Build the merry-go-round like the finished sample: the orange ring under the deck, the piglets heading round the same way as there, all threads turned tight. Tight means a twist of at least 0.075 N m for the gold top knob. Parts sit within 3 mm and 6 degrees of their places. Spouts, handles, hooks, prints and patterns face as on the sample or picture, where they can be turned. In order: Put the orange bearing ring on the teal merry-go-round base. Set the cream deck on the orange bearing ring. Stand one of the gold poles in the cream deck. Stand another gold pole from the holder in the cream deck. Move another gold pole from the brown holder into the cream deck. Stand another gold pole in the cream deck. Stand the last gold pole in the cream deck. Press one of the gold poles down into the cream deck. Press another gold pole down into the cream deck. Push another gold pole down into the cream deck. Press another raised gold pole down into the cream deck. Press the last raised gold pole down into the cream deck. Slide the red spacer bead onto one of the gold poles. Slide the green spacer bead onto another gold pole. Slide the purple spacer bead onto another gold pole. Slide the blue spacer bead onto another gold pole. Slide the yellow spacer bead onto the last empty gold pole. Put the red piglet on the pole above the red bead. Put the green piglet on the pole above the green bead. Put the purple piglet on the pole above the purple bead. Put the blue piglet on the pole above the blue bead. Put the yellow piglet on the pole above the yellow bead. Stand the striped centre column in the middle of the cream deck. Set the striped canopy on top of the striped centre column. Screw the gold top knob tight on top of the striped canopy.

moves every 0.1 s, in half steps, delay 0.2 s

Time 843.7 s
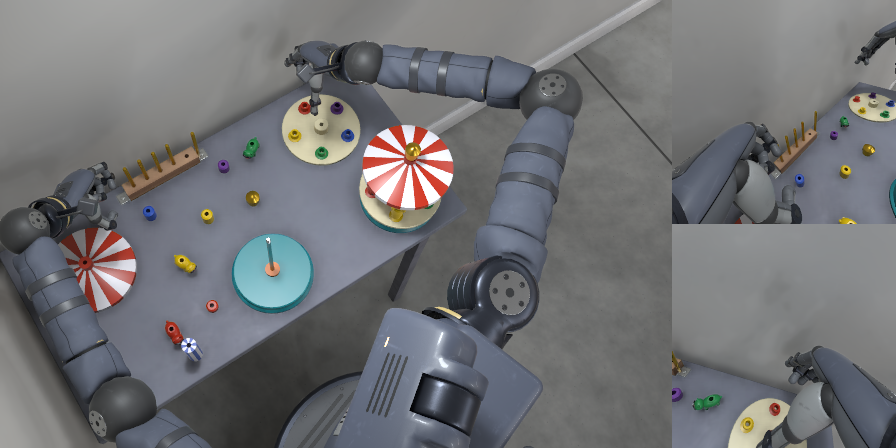C569 R500808442473596488458500591084t515488623i518605624m505569616r487577620l473587608e598744399 L417805377545589506513500401025t516481607i517425607m506457574r490460566l479461559e437774283

Rr501496478l502491465
Rm500499495l500501485
Rt500502501i500498501r500501496l500501494
R503506500500508500500t500510501i500489501
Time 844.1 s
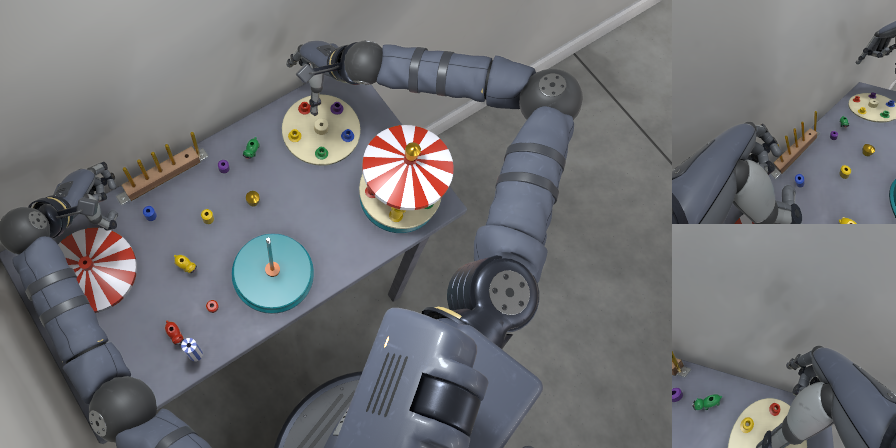C569 R500808442473596488458500591071t515488623i515604624m506544578r490539570l479538566e598744399 L417805377545589506513500401025t516481607i517425607m506457574r490460566l479461559e437774283

R506514499500516500500t500511501i500488501
R507522497500524500500t500514501i500488500r500500499
R508524496499532502500i500490500
R511526495499536502500t500505499i500489500
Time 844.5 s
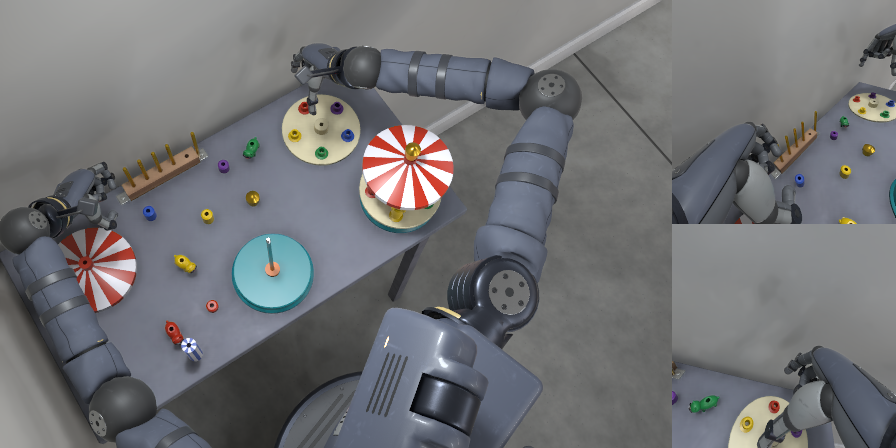C569 R501810442472596490466500594057t515496624i515592626m506544575r490540567l478539560e598745399 L417805377545589506513500401025t516481607i517425607m506457574r490460566l479461559e437774283

R510526497502536501500t500502498i500489500
R508526499502534501500t500508499i500491499
R507524497500532503500t500511500i500495500
R510524497499532502500t500511500i500497500
